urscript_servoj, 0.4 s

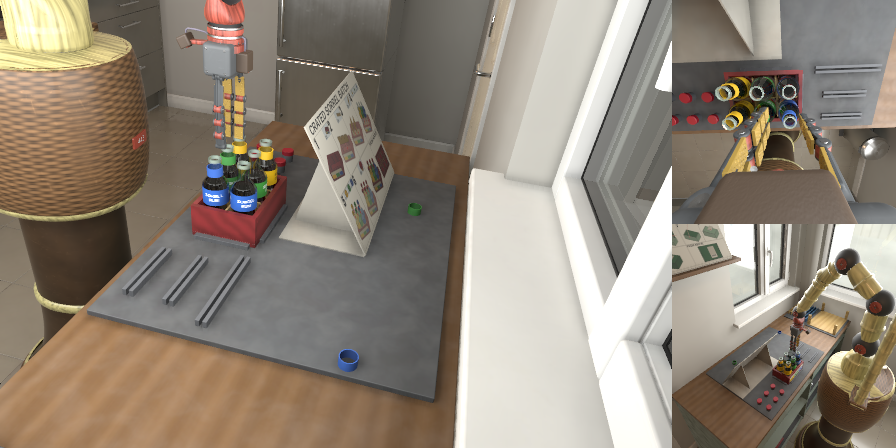R joints 14 2 45 107 0 26 -9, 440 -104 236, 0 0 -100, -9 -100 0, 48. Torso joints 408. Base. Camera 747 -1034 649, -7 84 -53, 99 14 9
servoj([0.2489, 0.0346, 0.7780, 1.8675, -0.0073, 0.4588, -0.1501])
rq_move(161)
set_torso([0.408])
set_base([0.000, 0.000, 0.0000])

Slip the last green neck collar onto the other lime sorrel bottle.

servoj([0.1501, 0.0970, 0.6696, 1.7202, 0.0002, 0.6360, -0.0718])
